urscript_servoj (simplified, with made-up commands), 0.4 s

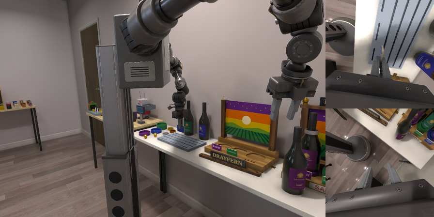R joints 111 48 -125 105 -52 21 -127, 505 -292 391, -3 34 -94, 99 10 0, 40. L joints 38 78 -104 129 -32 -45 72, 176 421 145, 3 1 -100, 70 72 3, 4. Torso joints 913. Base. Camera 215 -918 542, -12 97 -19, 99 11 -4
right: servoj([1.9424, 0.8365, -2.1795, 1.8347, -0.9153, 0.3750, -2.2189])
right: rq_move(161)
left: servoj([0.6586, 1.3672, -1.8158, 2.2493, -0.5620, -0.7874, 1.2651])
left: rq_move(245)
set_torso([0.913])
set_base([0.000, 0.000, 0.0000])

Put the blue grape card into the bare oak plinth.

right: servoj([1.9437, 0.8381, -2.1794, 1.8361, -0.9158, 0.3757, -2.2191])
left: servoj([0.9387, 1.0867, -1.8237, 2.2622, -1.0448, -0.7806, 1.8081])
set_base([0.000, 0.000, -0.0003])
